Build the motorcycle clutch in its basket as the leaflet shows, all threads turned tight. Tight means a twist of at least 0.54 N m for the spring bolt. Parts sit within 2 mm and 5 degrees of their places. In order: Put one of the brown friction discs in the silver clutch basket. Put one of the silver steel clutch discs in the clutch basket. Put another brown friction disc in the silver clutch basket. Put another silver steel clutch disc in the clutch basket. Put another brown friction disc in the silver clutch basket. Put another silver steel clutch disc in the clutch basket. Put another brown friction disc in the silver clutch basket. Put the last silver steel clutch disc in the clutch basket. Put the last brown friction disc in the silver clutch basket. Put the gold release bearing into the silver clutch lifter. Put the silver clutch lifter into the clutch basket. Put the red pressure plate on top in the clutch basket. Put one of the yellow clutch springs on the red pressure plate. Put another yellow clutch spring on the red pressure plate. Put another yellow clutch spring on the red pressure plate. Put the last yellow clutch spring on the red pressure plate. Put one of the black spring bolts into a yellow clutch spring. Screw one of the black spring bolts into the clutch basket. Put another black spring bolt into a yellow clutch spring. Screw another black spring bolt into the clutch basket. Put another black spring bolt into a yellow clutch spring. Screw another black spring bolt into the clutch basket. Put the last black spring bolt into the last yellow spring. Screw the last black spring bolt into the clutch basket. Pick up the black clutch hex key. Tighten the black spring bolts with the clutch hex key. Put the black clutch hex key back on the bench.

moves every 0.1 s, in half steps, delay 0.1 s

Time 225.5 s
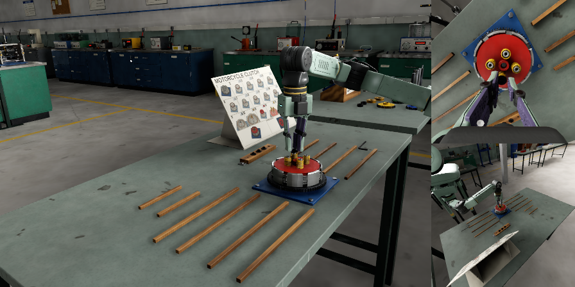C519 R555588502499600500412499452018e616550565

R502500498500384500500e502494502
R502500500500384500500e504488501
R502500502500382500500
R502502500500382500500e496514501
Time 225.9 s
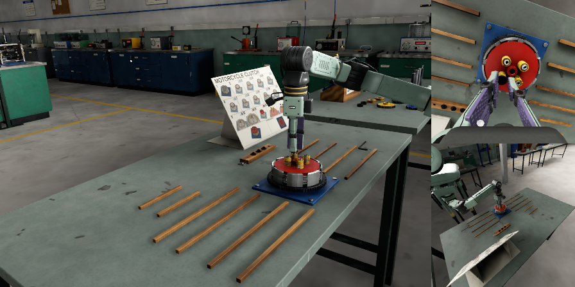C519 R556588502500600499482499402018e616550566

R502502500500390500500
R502500500500432500500
R500502500500478500489
hold
